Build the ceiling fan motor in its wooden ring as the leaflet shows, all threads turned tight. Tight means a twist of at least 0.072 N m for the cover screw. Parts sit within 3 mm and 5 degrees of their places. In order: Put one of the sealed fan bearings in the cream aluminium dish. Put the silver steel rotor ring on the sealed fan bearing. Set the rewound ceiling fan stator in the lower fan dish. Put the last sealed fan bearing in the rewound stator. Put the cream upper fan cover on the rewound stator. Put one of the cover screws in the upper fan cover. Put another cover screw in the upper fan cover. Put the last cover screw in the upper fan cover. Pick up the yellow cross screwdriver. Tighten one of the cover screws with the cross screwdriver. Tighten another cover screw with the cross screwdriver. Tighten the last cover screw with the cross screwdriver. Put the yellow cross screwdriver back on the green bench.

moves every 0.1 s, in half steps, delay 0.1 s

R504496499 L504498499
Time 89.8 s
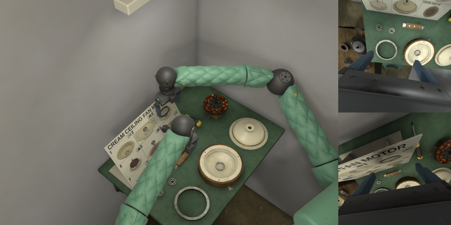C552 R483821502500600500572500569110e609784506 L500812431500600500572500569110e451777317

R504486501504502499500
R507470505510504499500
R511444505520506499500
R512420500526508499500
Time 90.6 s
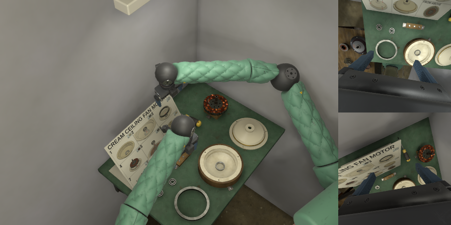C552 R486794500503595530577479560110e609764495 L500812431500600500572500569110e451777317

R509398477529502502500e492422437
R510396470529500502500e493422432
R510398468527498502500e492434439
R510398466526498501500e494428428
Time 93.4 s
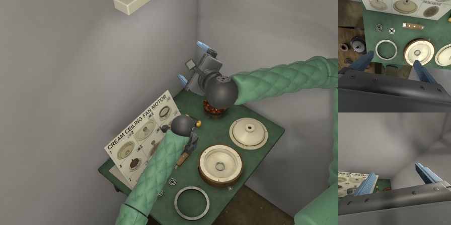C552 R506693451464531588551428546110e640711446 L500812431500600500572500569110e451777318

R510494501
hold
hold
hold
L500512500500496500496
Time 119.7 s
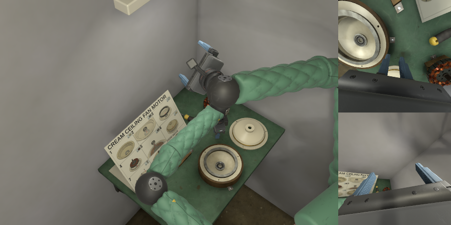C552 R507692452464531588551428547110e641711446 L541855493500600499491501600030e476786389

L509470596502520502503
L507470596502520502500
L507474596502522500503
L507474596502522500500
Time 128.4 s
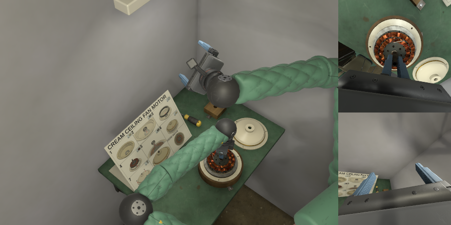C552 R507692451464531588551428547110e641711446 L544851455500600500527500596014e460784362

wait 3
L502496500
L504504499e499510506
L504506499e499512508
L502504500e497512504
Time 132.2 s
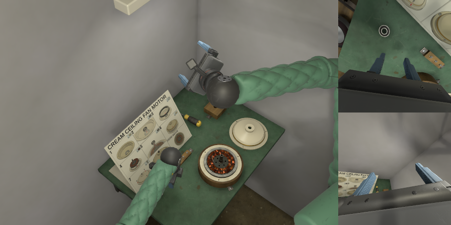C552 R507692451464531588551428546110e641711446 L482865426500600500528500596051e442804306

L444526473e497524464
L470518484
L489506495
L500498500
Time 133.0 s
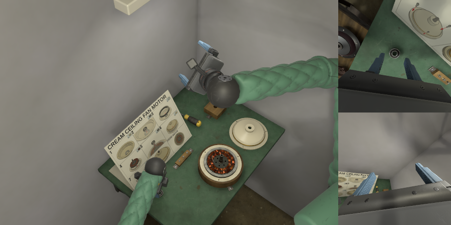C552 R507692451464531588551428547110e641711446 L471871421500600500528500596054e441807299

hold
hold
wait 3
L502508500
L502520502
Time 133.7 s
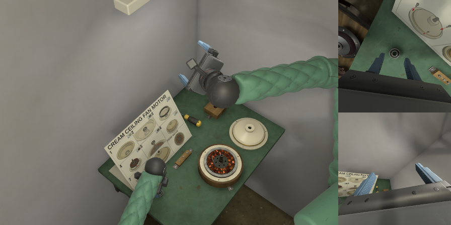C552 R507692451464531588551428547110e641711446 L471871421500600500528500596054e441807299

L502530502
L502532502
L502528500
L502520500
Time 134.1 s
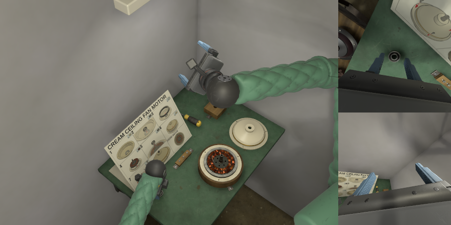C552 R507692451464531588551428547110e641711446 L471878422500600500528500596054e441811300

hold
L504500499
L504498499500500502469
hold
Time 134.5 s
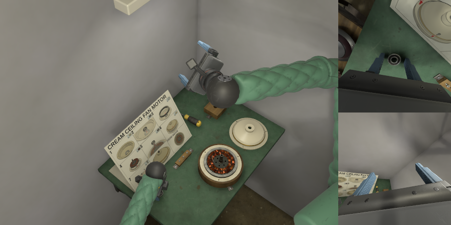C552 R507692451464531588551428547110e641711446 L471880421500600500528500596054e440811300

hold
L502496500
hold
hold
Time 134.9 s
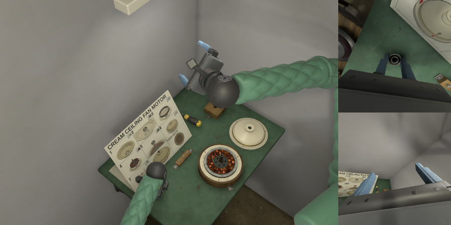C552 R507692451464531588551428547110e641711446 L471880421500600500528500596034e440811300

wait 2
L502482500
L506468501
L526458511e503478520
L547452520
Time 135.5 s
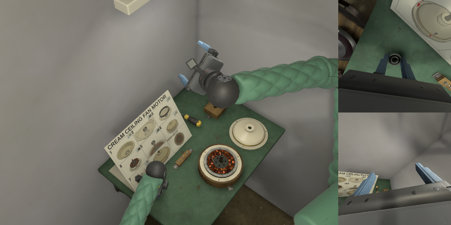C552 R507692451464531588551428546110e641711446 L472876422500600500527500596034e441809301

L569448531
L584450537
L590452542e508470574
L590454540e512466575
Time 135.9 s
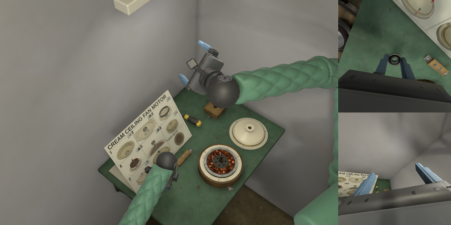C552 R507692451464531588551428547110e641711447 L487866429499600500528500596034e442801314

L592452540e514468577
L592454540e517472578
L592456542e521470582
L592458542e525470583
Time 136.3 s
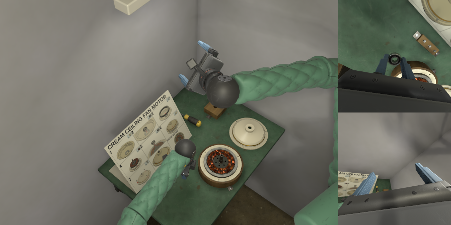C552 R507692451464531588551428547110e641711446 L507857438499600500527500596034e447793330

L594460542e527472583
L595460544e531472585
L595460544e535472584
L592464540e537476580
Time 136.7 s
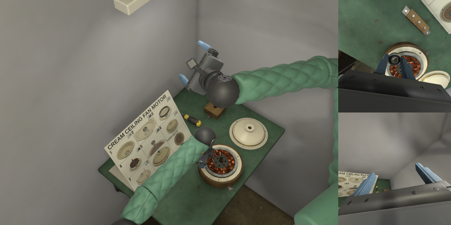C552 R507692451464531588551428547110e641711446 L527848447499600500527500596034e454785348

L583470535e536482574
L569480531e531488563
L545498520e518500542
L519516508e505514522
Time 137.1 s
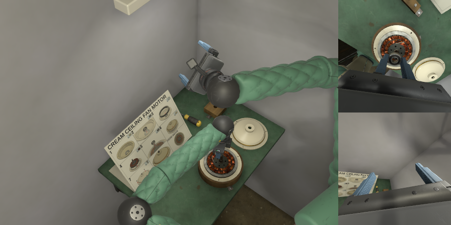C552 R507692451464531588551428547110e641711446 L543843454499600500528500596034e461780361

L506526501e495522511
L502526498e493522507
L502516498e495516505
Le496510503
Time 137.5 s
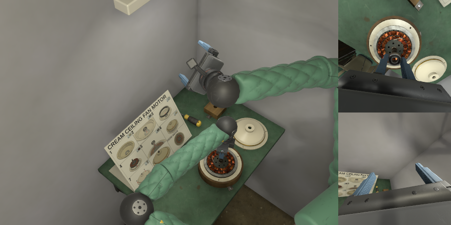C552 R507692451464531588551428547110e641711446 L544849455500600500528500596034e461783362

hold
hold
hold
hold
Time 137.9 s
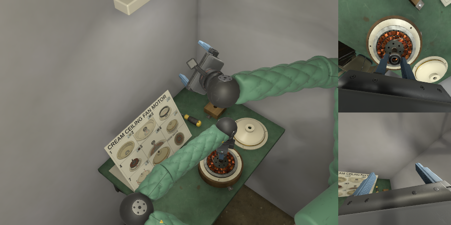C552 R507692451464531588551428547110e641711446 L544849455500600500528500596034e461783362

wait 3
L502502498
L502506498
L502506498
L502504498
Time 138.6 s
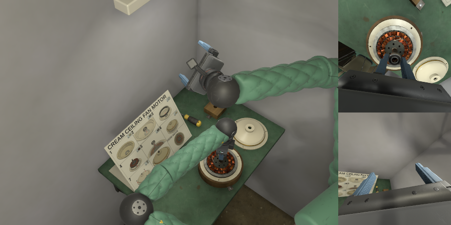C552 R507692451464531588551428547110e641711446 L544850455500600500528500596034e461784362

hold
L502498500
hold
hold
L502508500
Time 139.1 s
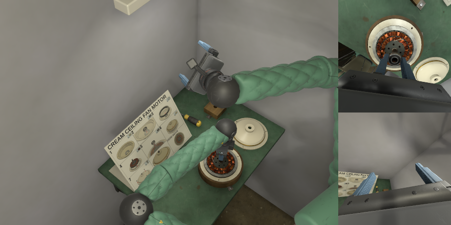C552 R507692451464531588551428547110e641711446 L544851455500600500528500596034e460784362

L502516498
L502522498
L502522500
L502522500
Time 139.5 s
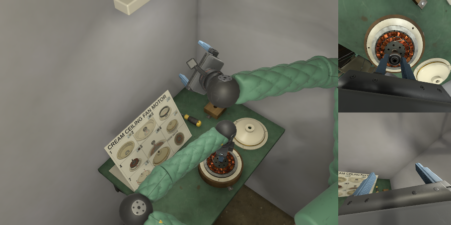C552 R507692451464531588551428547110e641711446 L544856455500600500528500596034e460786363

L502520498
L502510498
hold
hold
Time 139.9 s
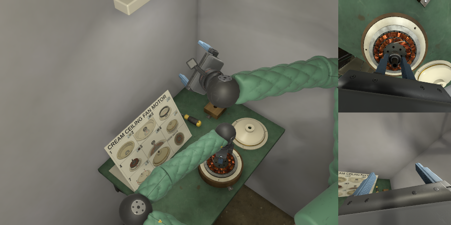C552 R507692451464531588551428547110e641711446 L544859455500600500528500596034e459788364

L502498498500500500516
hold
hold
L502498500
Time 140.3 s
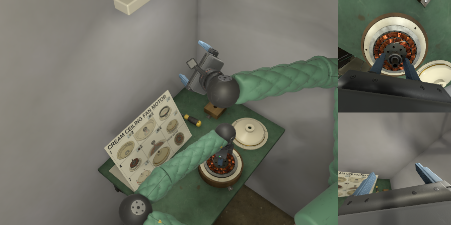C552 R507692451464531588551428547110e641711446 L544859454500600500527500596050e459788364

L502490500e502498502
L502474500e504490497
L504456499e504488497
L504444501e503484496
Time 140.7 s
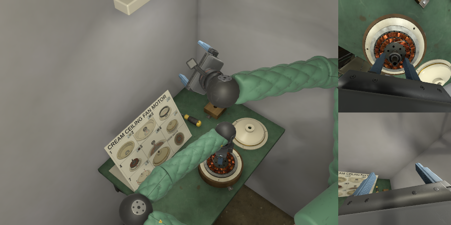C552 R507692451464531588551428547110e641711446 L544852455500600500528500596050e460785363

L512448515500504500503e512486513
L531462534500512500500e523494539
L548480554500518500506e533502564
L560496571500522500500e543510583
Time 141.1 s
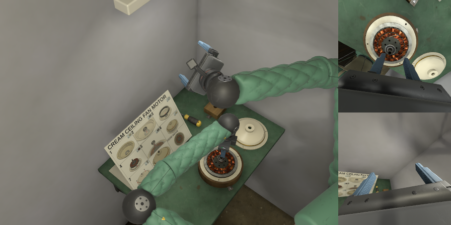C552 R507692451464531588551428546110e641711446 L551846464500600500537500593050e465782370

L567508578500524500509
L567516576500522500500
L567520576500522500503
L567524576502524500500e558530587
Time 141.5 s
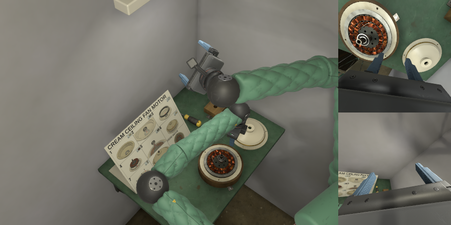C552 R508692452464531588551428547110e641711446 L564849479500600499551501586062e477785389

L564524574502524500503e559528579
L562526572502522500500e558532575
L560528571502522500500
L558526569502522500500
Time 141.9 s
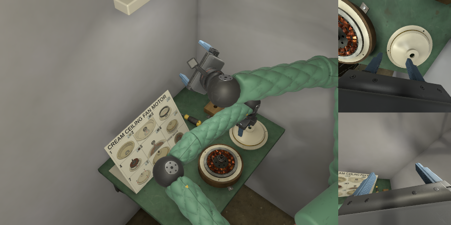C552 R508692452464531588551428547110e641711446 L579856497500600499567500575065e491791405

L545522552502518500503
L529514532502512500500
L514504514
L506500503
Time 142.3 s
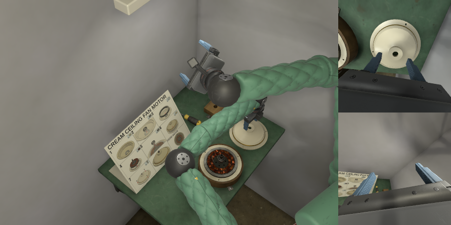C552 R508692452464531588551428547110e640711446 L585860504500600500572500569068e498795413

hold
L500498498500500500500
hold
hold
